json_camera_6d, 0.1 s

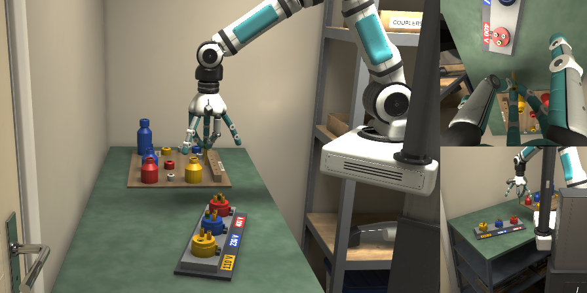R -40 -8 1374, -4 96 28, -62 -25 75, 6, tips 0 -10 145, 93 -30 144, 7 10 146, -6 9 146, -93 -31 144. Base. Camera 581, 4 -96 -27
{"arm": {"position": [-0.040, -0.008, 1.374], "rotation": [-0.784, 0.139, -0.604, -0.619, -0.246, 0.746], "gripper": 0.006, "thumb": [0.000, -0.010, 0.145], "index": [0.093, -0.030, 0.144], "middle": [0.007, 0.010, 0.146], "ring": [-0.006, 0.009, 0.146], "little": [-0.093, -0.031, 0.144]}, "base": [0.000, 0.000, 0.000]}

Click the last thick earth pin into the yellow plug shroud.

{"arm": {"position": [-0.039, 0.009, 1.312], "rotation": [-0.716, 0.165, -0.679, -0.697, -0.230, 0.679], "gripper": 0.029, "thumb": [0.000, 0.022, 0.116], "index": [0.092, -0.030, 0.144], "middle": [-0.013, -0.018, 0.117], "ring": [0.013, -0.018, 0.119], "little": [-0.093, -0.031, 0.144]}, "base": [0.000, 0.000, 0.000]}
